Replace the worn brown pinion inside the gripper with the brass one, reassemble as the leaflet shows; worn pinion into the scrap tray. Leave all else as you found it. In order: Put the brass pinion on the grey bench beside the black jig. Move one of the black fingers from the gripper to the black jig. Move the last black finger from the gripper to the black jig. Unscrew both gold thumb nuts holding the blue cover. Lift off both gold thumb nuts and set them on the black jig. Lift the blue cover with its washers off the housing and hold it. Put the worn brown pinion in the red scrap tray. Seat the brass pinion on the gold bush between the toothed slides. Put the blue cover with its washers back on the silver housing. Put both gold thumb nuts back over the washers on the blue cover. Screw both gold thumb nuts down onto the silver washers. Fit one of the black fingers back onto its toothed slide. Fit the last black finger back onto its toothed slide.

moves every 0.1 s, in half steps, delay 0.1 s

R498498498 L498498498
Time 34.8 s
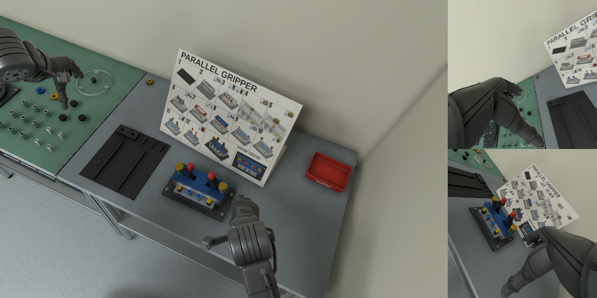C557 R519675311500600500507500600080t513490603i518589604m503590605r489590602l476588586e533663222 L421629374500600500494500400081t513510603i518411604m503410605r489410602l476412586e356604312

B503500496
B509500485
L498500500 B518501469
B527501455
B534501443
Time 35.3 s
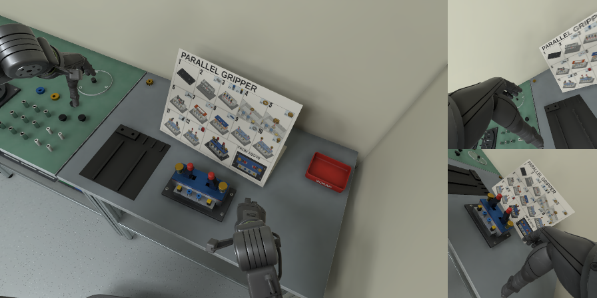C557 R524674308500600500513500599080t513490603i518589604m503590605r489590602l476588586e533663220 L430629377500600500488500401081t513510603i518411604m503410605r489410602l476412586e360604318

B539500434
B543500428
B545500426
B544500427
B540500432
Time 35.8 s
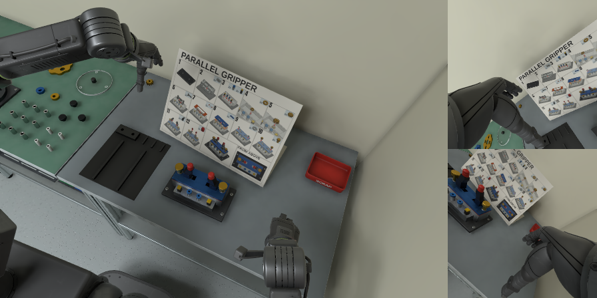C557 R542675299500600500537500593080t513490603i518589604m503590605r489590602l476588586e528663211 L468629390500600500463500407081t513510603i518411604m503410605r489410602l476412586e384604347

B535500441
B528500452
B520500465
B511500481
hold
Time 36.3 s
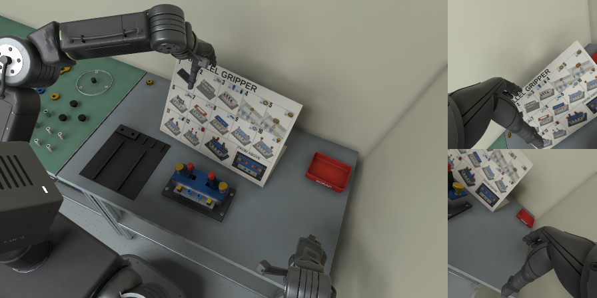C557 R553675289500600500553500585080t513490603i518589604m503590605r489590602l476588586e523663204 L497629391500600500447499415081t513510603i518411604m503410605r489410602l476412586e409603366

hold
hold
hold
hold
hold
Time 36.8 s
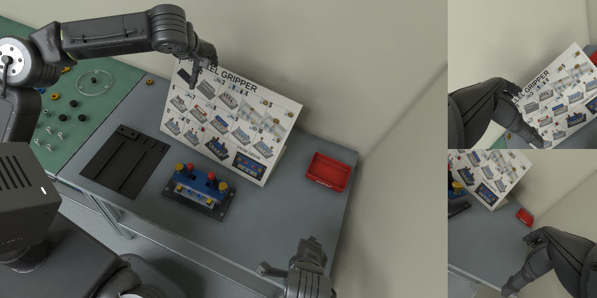C557 R553675288500600500554500584080t513490603i518589604m503590605r489590602l476588586e523663204 L497629391500600500447500415081t513510603i518411604m503410605r489410602l476412586e411604367

hold
hold
hold
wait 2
Li499500500m500506500r500501500
Li498500500m500528495r500517501l501507503
